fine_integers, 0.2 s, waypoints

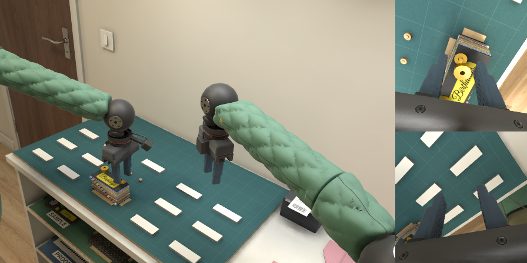R 704 184 1014, 0 0 -100, -29 -96 0, 42. L 584 444 897, 0 0 -100, -94 -33 0, 36. Camera 144 -369 1606, 58 64 -51, 77 -64 6
70397,18378,101414,31036,-4672,-40,4155,58429,44423,89698,-25620,18143,-40,3615

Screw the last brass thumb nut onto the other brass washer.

70409,18364,101408,31043,-4669,-51,4155,58449,44507,89615,-25709,18038,-36,3615
